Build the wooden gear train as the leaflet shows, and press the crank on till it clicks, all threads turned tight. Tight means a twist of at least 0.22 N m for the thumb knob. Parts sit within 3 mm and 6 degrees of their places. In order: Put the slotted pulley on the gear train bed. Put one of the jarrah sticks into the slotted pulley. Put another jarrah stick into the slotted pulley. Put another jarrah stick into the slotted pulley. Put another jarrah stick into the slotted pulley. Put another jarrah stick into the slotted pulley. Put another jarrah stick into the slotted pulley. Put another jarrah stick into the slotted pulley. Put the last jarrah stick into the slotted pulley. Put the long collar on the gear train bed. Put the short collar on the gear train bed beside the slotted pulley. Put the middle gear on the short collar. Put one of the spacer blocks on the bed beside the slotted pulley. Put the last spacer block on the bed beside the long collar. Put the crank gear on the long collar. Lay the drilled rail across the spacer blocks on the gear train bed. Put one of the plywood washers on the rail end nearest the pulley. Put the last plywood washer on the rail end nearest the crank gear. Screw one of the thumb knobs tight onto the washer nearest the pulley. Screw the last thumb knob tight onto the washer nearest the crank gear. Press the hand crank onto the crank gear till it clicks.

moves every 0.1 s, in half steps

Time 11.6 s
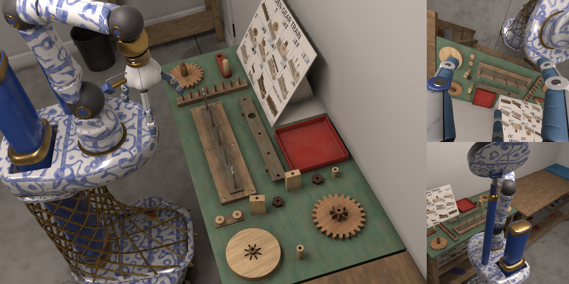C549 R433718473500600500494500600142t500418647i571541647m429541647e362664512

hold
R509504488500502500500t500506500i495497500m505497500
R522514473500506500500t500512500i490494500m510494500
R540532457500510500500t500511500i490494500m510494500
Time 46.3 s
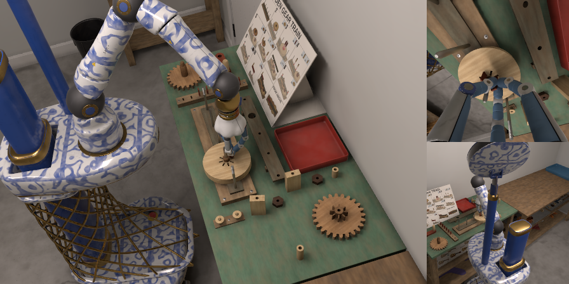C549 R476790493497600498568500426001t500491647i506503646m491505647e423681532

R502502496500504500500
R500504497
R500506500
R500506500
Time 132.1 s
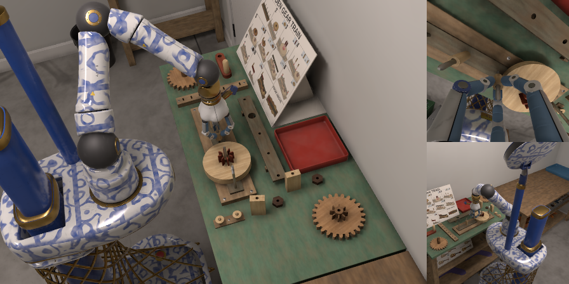C549 R465793512500600502524502403013t500486645i513507645m487507646e398686526

R500542500e519518516
R500530500
R500516500
hold
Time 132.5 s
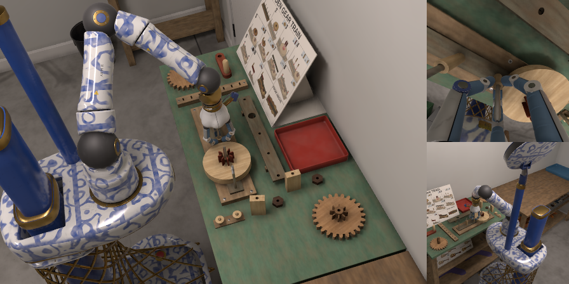C549 R465799512500600502524502403013t500486645i513507645m487507646e401689528

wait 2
Ri487493493m513491492
Rt500508496i490495495m510493494
Rt500503499i497498499m504498499
Rt500499500i501500500m499500500
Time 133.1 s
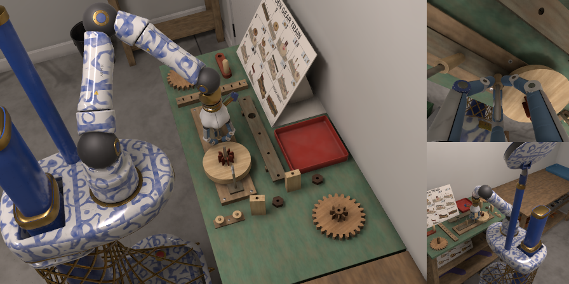C549 R465799512500600502524502403013t500486645i513507645m487507646e401689528

Rt500499500i501501500m499500500
Rt500498499i501501499m498501499
Rt500498500i501501500m498501500
Rt500497500i502501500m497501500
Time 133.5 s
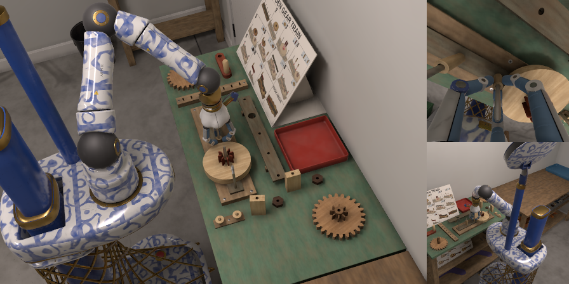C549 R465799512500600502524502403018t500483645i515508645m485508646e401689528

Ri502501500m497502500
Ri501501500
hold
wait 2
R500468500m499501501
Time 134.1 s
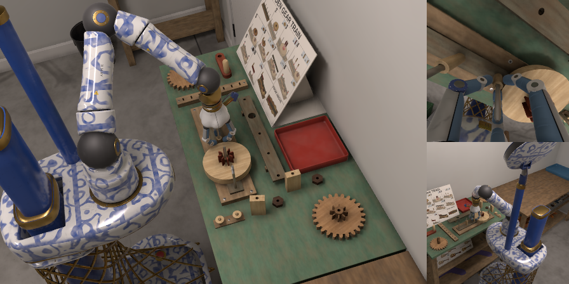C549 R465799512500600503524502403023t500481646i517510645m482509646e401689528

R500434500
R500406497t500499500i501500500e458468471
R508402491t500496501i504502501m498502500e467472472
R536434468t500490501i509505501m493504500e516484481
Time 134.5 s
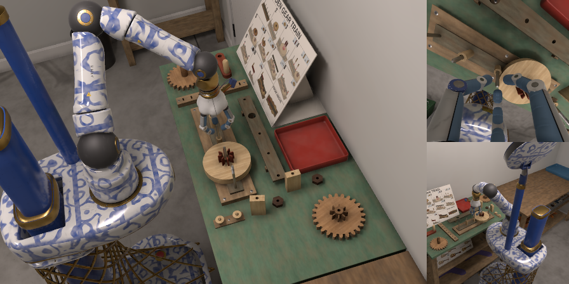C549 R465784511501600503524503403024t500480646i517510646m481510647e394683523

R566474441t500486501i512507501m489507500e567498490
R586502425498498501500t500489500e597512492
R588512424i506504500
R586514425
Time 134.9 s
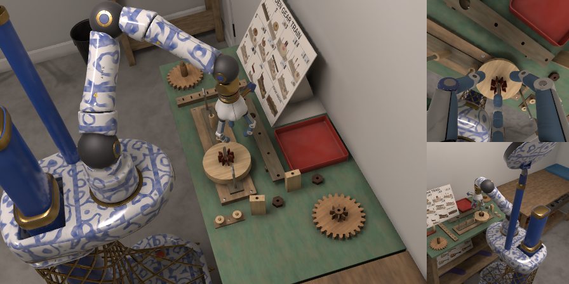C549 R481780498499600502525503403051t500466647i529517647m471517647e411684520

R586514425499498498500
R585514424
R587514422499496498500e596538471
R588516424e593544468
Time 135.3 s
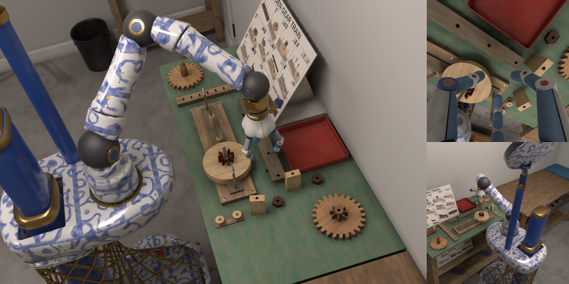C549 R499783482499600502526502404053t500465646i530518647m470518647e432691515

R586516425499498498500
R586514425499498498500
R586514425
R586516425500498497500
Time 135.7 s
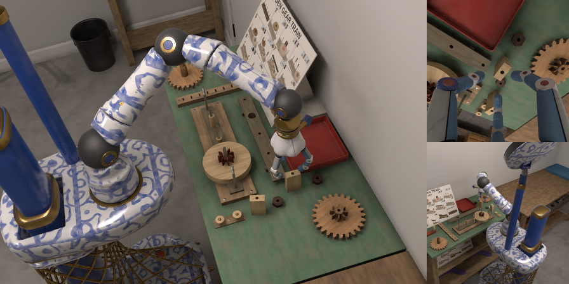C549 R515786468498600501528502404053t500465646i530518647m470518647e451701504

R586514425
R588514424499496496500e568562424
R589516426e564570415
R588518427499498498500e556578398
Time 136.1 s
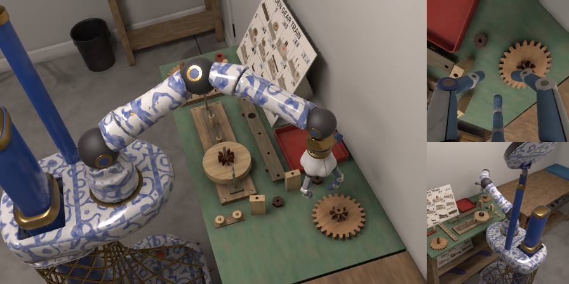C549 R535789450499600501530501405053t500465646i530518647m470518647e465714487

R581524432499498498500e548586387
R557538452
R529548476
R511534494
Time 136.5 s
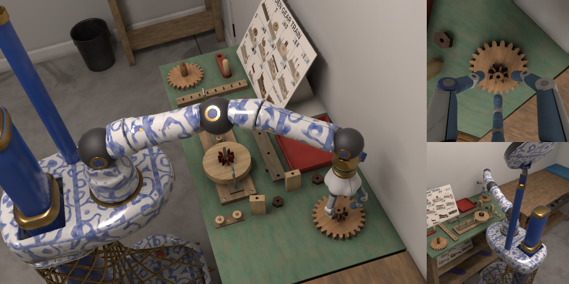C549 R547796439498600500530501405053t500465646i530518647m470518647e472730468

hold
hold
hold
hold
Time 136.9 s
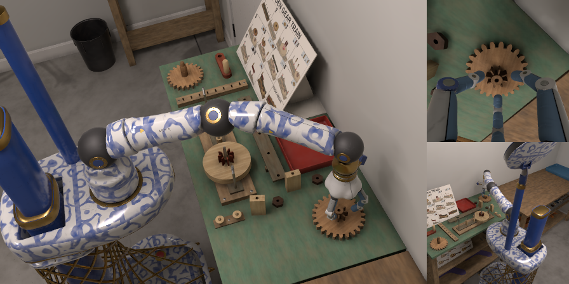C549 R548798439499600500531501405053t500465646i530518647m470518647e473730469

R503514500
R502526499
R500532500
R500528500
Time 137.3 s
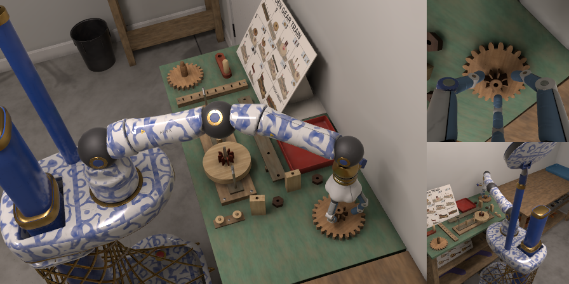C549 R548803439499600500531501405053t500465646i530518647m470518647e473732469

R500518500
hold
hold
Rt500502500i498499500m503498500
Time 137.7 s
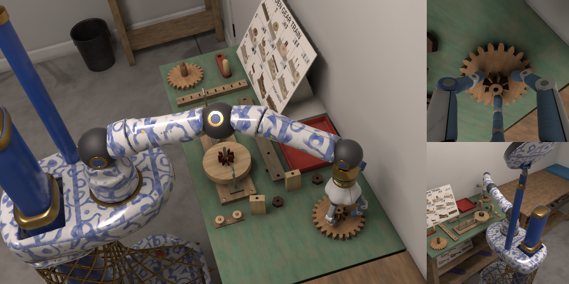C549 R548805439499600500531501405053t500465646i530518647m470518647e473733469

Rt500508500i493496500m507495500
Rt500512500i490494500m511494500
Rt500511500i490494500m509495500
Rt500506498i491495497m509495497
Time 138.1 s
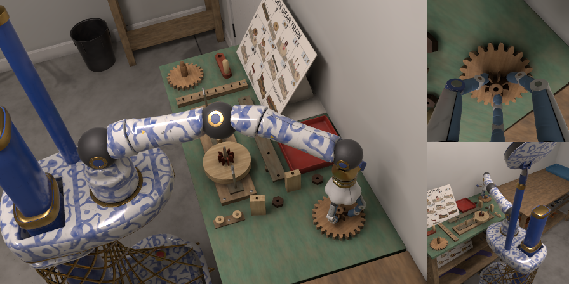C549 R548805439499600500531500405035t500475647i523513647m478513647e473733469

Rt500512494i482490490m518490490
Rt500520490i473484483m527485483
Rt500520490i473484483
Rt500521490i471483482m527488484
Ri470483481m527489484
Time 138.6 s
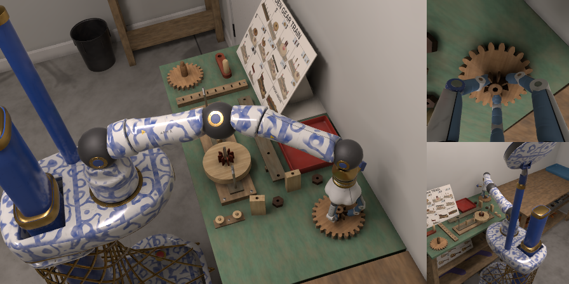C549 R548805439499600500531500405029t500478645i522512646m481508645e473733469

Rt500521489i469482480m528489483
Rt500521489
Rt500522489i468481479m529488482
Rm530488482
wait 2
R498466501m530489482
R494436505500498500500
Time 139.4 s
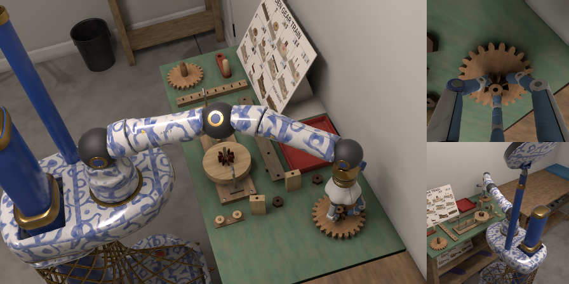C549 R548803439499600500531500405028t500479645i522513646m482509645e473732469

R479416518500496500500
R464412532500494500500
R444424549500492500500e462416583
R430446560500488500500e452422596
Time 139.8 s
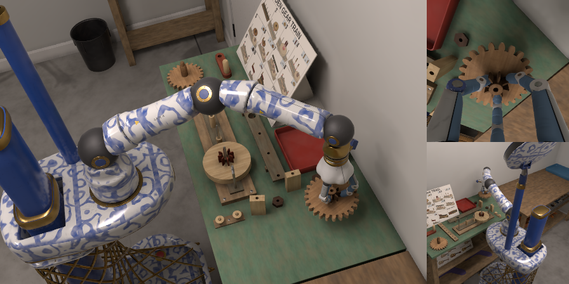C549 R541786445500600501535501406028t500479645i522513646m482509645e468717480

R422466569500488500500i469480479m531490482
R418476571500486503500
R417480572500486503500
R417480572500486503500t500522488i467482479m528484480
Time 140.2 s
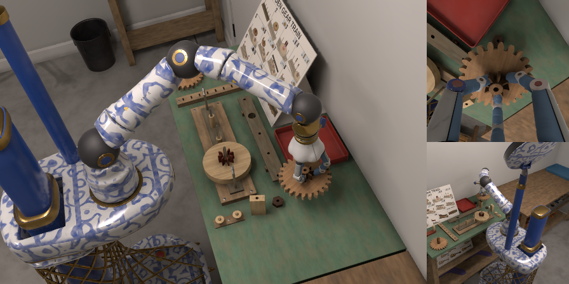C549 R525781460501600501544500410028t500479645i523512646m483510645e454701498

R417480572500488503500
R418480571500488503500e421454552
R420480573500486503500
R418480574500486503500
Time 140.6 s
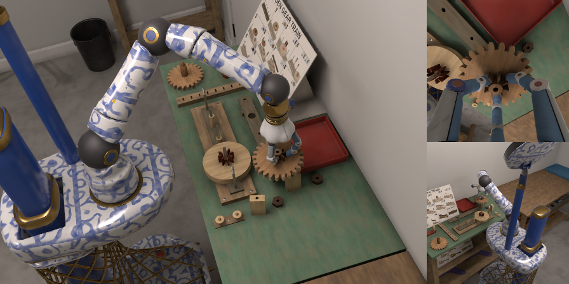C549 R507777475501600501552500414028t500479645i522512646m482509645e437690509

R417480572500486503500
R418480571500486503500
R420482573500488503500e410466517
R418482574501488502500e408470511
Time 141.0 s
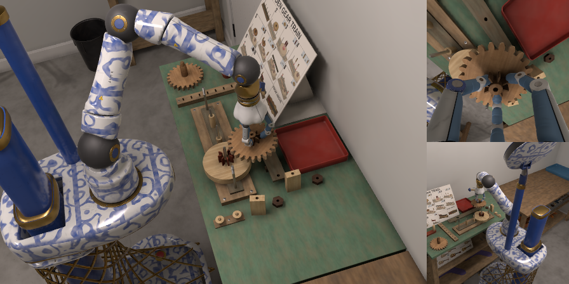C549 R491773490500600501560500420028t500479645i522512646m482509645e418681513

R418480574500486500500i469481479m529486480e407472502
R418480571498486501500e409476496
R418484571500488503500e415480494
R425492566501488502500e425486494
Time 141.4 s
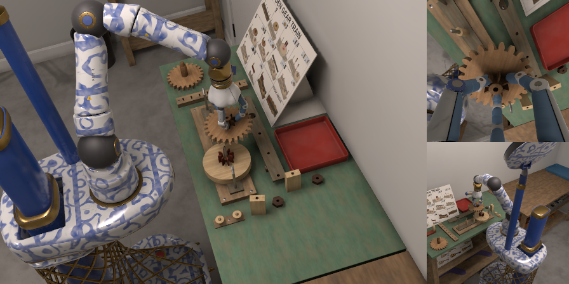C549 R473770505500600501567500426028t500479645i522512646m482509645e398676512

R448512547501492502500e456496501
R472530526501496502500
R490528510500498503500
hold
